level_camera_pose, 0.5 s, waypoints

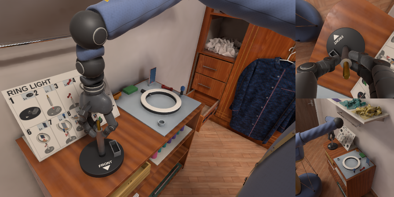R -144 461 451, 1 100 1, -96 1 29, 18, tips 0 -21 176, 15 18 177, -15 22 178. Base. Camera 617, 4 56 83, 100 -7 0
R464615363501600501404501529018t500500500i500500500m500500500 B500500500

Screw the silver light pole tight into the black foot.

R464615363500600501418501442026t500497500i500505500m500502500
